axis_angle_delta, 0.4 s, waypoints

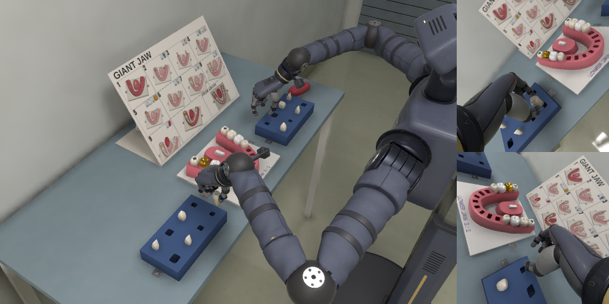R 555 -69 120, 1 0 -100, 76 65 1, 21, tips 15 22 124, 15 72 125, 6 43 74, -10 41 65, -22 39 59. L 470 345 129, 0 0 -100, -96 28 0, 10, tips 15 -29 124, 15 -63 125, 6 -44 63, -10 -42 56, -21 -41 51. Base. Camera 14 994 1020, 40 -62 -68, -84 -55 1

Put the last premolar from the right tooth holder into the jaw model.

right position: 0.4 -11.6 -0.4; rotation: 0.00 0.01 -1.00 29.1; gripper: 2.1; thumb: 0.0 0.0 0.0; index: 0.0 0.0 0.0; middle: 0.0 0.0 0.1; ring: 0.0 -0.1 0.1; little: 0.0 0.0 0.0
left position: 2.8 -9.4 -0.8; rotation: 0.00 0.00 -1.00 26.4; gripper: 0.0; thumb: 0.2 -1.7 -0.5; index: 0.3 1.6 -0.6; middle: 0.0 0.0 0.0; ring: 0.0 0.0 0.0; little: 0.0 0.0 0.0
